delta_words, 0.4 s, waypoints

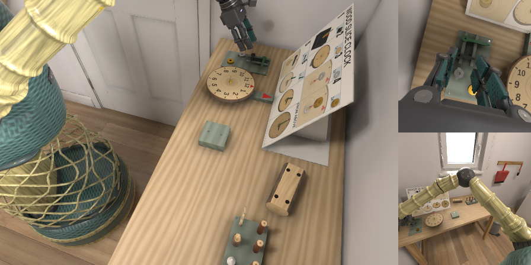R 164 607 859, 47 86 -18, -37 1 -93, 38. Base. Camera 687, -2 81 59, 100 3 0

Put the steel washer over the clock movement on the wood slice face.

R left 1 down 39 away 3 ccw 3 tipleft 1 B500500500
